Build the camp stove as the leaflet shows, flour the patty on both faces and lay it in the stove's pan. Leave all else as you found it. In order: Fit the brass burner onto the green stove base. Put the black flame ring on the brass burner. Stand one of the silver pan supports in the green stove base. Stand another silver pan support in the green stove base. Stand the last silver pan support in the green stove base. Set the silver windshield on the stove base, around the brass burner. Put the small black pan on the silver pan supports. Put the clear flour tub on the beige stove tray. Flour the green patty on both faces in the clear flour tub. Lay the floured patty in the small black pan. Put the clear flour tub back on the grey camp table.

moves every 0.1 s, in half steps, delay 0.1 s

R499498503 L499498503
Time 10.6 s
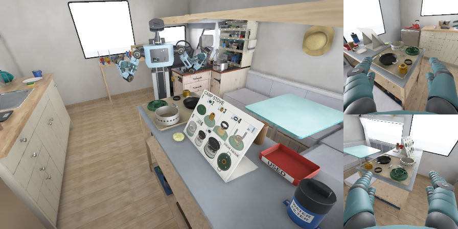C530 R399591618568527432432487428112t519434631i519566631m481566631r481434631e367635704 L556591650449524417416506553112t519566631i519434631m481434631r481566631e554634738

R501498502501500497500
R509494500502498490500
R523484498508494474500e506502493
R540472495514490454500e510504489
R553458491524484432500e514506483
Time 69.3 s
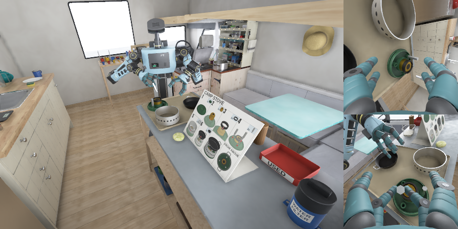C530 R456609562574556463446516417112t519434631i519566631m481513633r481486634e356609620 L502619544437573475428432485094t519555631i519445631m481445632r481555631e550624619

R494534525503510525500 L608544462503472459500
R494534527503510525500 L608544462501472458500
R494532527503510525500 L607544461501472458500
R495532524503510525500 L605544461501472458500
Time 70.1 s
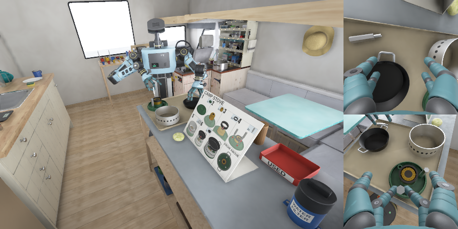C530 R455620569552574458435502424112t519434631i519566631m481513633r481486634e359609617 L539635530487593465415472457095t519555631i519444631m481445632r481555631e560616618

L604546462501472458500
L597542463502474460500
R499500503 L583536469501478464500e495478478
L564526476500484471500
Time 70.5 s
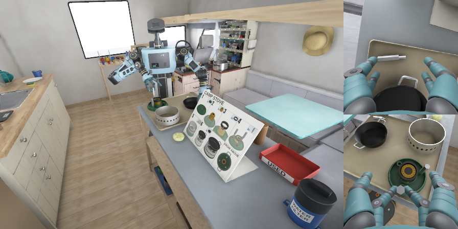C530 R454622570548577458434500425112t519434631i519566631m481513633r481486634e361610616 L557643523513593467418492443095t519555631i519444631m481445632r481555631e560613615

L538514487499490483500
L517506494
L504502498498498496500
hold
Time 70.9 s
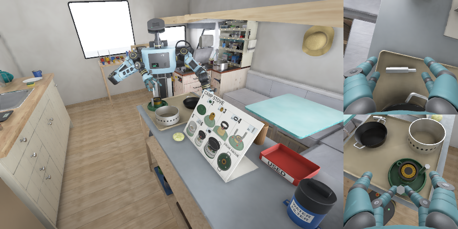C530 R454622570548577458434500425112t519434631i519566631m481513633r481486634e361610616 L564645521524592468421499439095t519555631i519444631m481445632r481555631e559610613

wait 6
L499498503
L497498503
hold
hold
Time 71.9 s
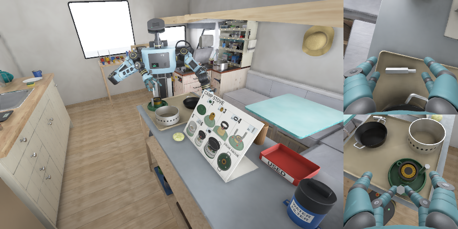C530 R454622570548577458434500425112t519434631i519566631m481513633r481486634e361610616 L564646521525591468421500439095t519555631i519444631m481445632r481555631e559610613

hold
R505508491
R509520481
R510528482
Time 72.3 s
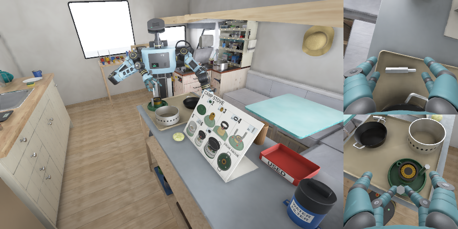C530 R455623569548577458434500425112t519434631i519566631m481513633r481486634e361610615 L563646521525591468421500438095t519555631i519444631m481445632r481555631e559610613

R504534489
R502536499
R498538501e492506512
R499540503
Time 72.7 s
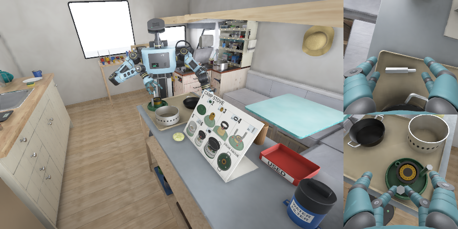C530 R456628567548577458434500425112t519434631i519566631m481513633r481486634e362612616 L563646521525591468421500439095t519555631i519444631m481445632r481555631e559610613

R499542503
R499530503
hold
hold
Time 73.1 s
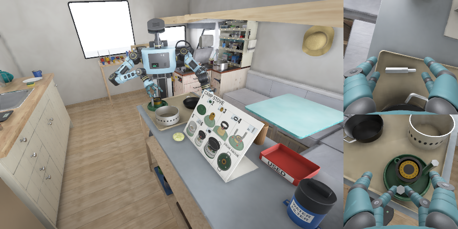C530 R456635567548577458434500425112t519434631i519566631m481513633r481486634e361613618 L563646521525591468421500438095t519555631i519444631m481445632r481555631e559610613

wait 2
Rt500499500i500501500m500510500r500489500
Rm500508499r500490500
Rr500492499
Rm500509499r500491499
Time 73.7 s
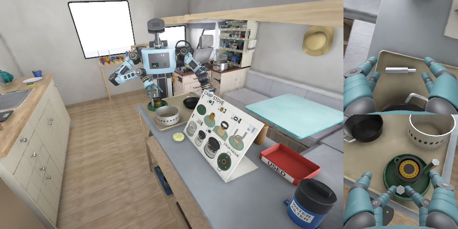C530 R456635567548577458434500425112t519433631i519567631m481517633r481482633e361613619 L563646521525591468421500438095t519555631i519444631m481445632r481555631e559610613

Rm500510499r500492499
Rr500494499
Rm500505500r500497499
Rm500502500r500499499
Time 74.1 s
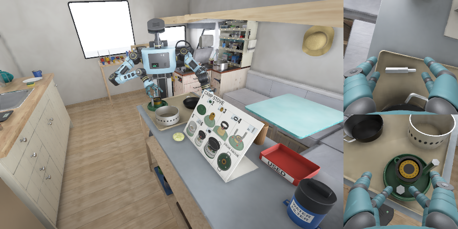C530 R456635567548577458434500425112t519433631i519567631m481527632r481473633e361613619 L563646521525591468421500438095t519555631i519444631m481445632r481555631e559610613

hold
Rm500500499
hold
hold
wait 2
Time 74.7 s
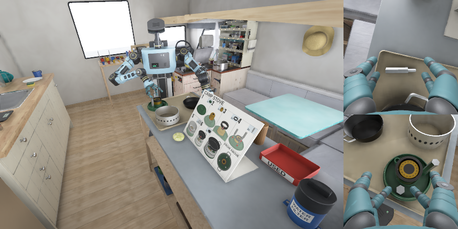C530 R456635567548577458434500425112t519433631i519567631m481528631r481472632e361613619 L563646521525591468421500438095t519555631i519444631m481445632r481555631e559610613

hold
R499482503 L498498501497500497500
R498462501 L497498503494500496500
R498438495 L497498503490500492500
R496424486500502500500 L497496503487500491500
R491422469500504500500 L497498503486498489500
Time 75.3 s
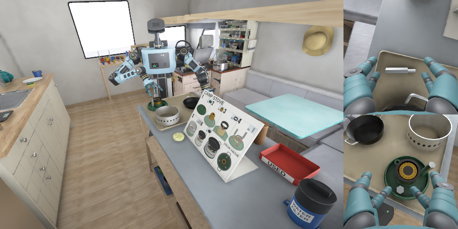C530 R455630567548577458434500425112t519433631i519567631m481528631r481472632e361612617 L563645521527590465421500438095t519555631i519444631m481445632r481555631e560611614

R484430455500504500500 L497498503486500489500
R483444453500504500500 L496498506489500490500
R486458460500504500500 L495496504490500492500
R491474475
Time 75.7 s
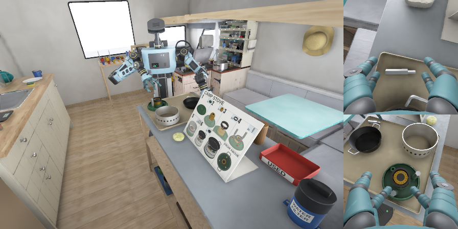C530 R453618560547577457433500426112t519433631i519567631m481528631r481472632e363608612 L563645521533585458421500438095t519555631i519444631m481445632r481555631e561613617

R495486489 L499498503
hold
hold
hold
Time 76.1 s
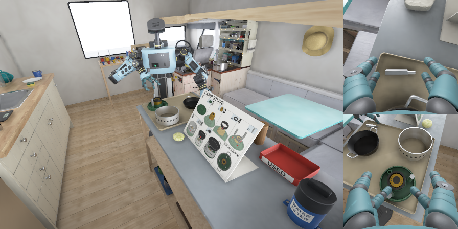C530 R452615557547577456432500427112t519433631i519567631m481528631r481472632e364606610 L563645521534583456421500438095t519555631i519444631m481445632r481555631e562614618

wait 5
R497500503
hold
hold
hold
L499500503
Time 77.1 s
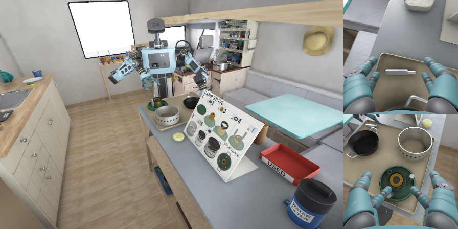C530 R452615557547577456432500427112t519433631i519567631m481528631r481472632e364606610 L563645521534583456421500438095t519555631i519444631m481445632r481555631e562614618

L500504500
L499508498
L499510498
L499512498
L499512498
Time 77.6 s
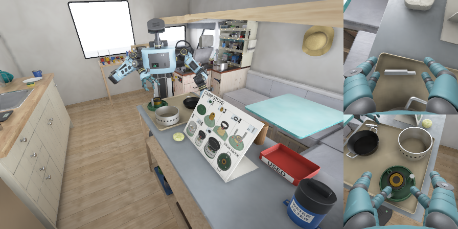C530 R452615557547577456432500427112t519433631i519567631m481528631r481472632e364606610 L563646521534583456421500438095t519555631i519444631m481445632r481555631e561614618

L499512498500498500500
L499512498
L499512498
L500514500
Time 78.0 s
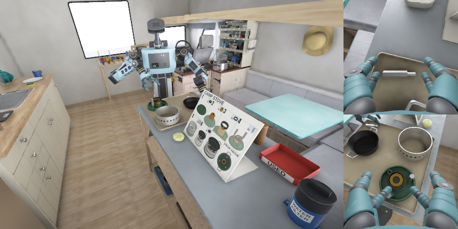C530 R452615557547577456432500427112t519433631i519567631m481528631r481472632e364606610 L563649520535583457422500438095t519555631i519444631m481445632r481555631e560615618

L500514500
L499514503
L499512503
L499512503
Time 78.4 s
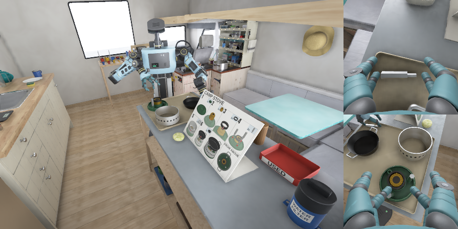C530 R452615557547577456432500427112t519433631i519567631m481528631r481472632e364606610 L563651520535583457422500437095t519555631i519444631m481445632r481555631e560616618

hold
hold
L499498503
Lm500500499
hold
